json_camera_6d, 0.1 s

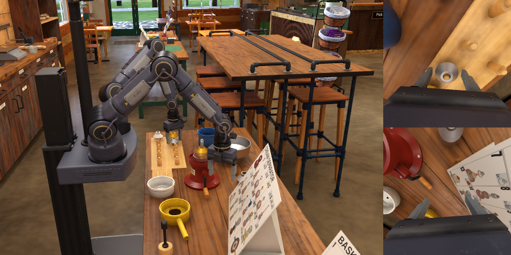R 123 194 1464, 2 93 37, 86 17 -48, 89. L -99 72 2060, 1 93 37, -80 23 -56, 72. Base. Camera 1602, -2 -93 -37
{"right": {"position": [0.123, 0.194, 1.464], "rotation": [0.510, -0.325, 0.797, 0.860, 0.170, -0.481], "gripper": 0.089}, "left": {"position": [-0.099, 0.072, 2.060], "rotation": [0.606, 0.286, -0.742, -0.795, 0.230, -0.561], "gripper": 0.072}, "base": [0.000, 0.000, 0.000]}

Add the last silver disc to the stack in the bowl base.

{"right": {"position": [0.123, 0.194, 1.463], "rotation": [0.510, -0.326, 0.796, 0.860, 0.171, -0.481], "gripper": 0.089}, "left": {"position": [-0.099, 0.072, 2.061], "rotation": [0.606, 0.286, -0.742, -0.796, 0.232, -0.560], "gripper": 0.052}, "base": [0.000, 0.000, 0.000]}
